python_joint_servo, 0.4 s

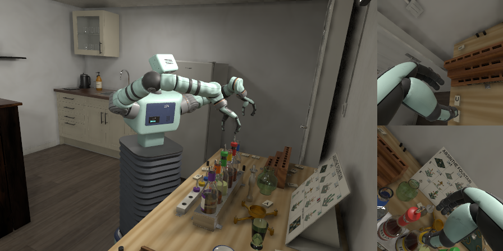R joints 126 21 -94 75 -103 64 -142, 505 157 1141, 0 1 -100, 87 50 0, 47, tips 12 10 104, 17 69 105, 3 70 105. L joints -31 100 61 124 132 -143 150, 328 479 1161, 0 0 -100, -37 -93 0, 44, tips 13 -11 105, 18 -68 105, 3 -68 106. Torso joints 267. Base. Camera 1314 -672 1448, -78 57 -25, 57 82 6
right.servo_j([2.195, 0.375, -1.633, 1.316, -1.803, 1.119, -2.473])
right.gripper.move(0.047)
right.move_thumb(0.012, 0.010, 0.104)
right.move_index(0.017, 0.069, 0.105)
right.move_middle(0.003, 0.070, 0.105)
left.servo_j([-0.536, 1.746, 1.068, 2.161, 2.302, -2.495, 2.611])
left.gripper.move(0.044)
left.move_thumb(0.013, -0.011, 0.105)
left.move_index(0.018, -0.068, 0.105)
left.move_middle(0.003, -0.068, 0.106)
torso.move(0.267)
base.move(0.000, 0.000, 0.000)

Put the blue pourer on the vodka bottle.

right.servo_j([2.154, 0.472, -1.702, 1.633, -1.988, 1.037, -2.167])
right.move_thumb(0.012, 0.009, 0.104)
left.servo_j([-0.535, 1.744, 1.065, 2.160, 2.298, -2.492, 2.605])
left.gripper.move(0.045)
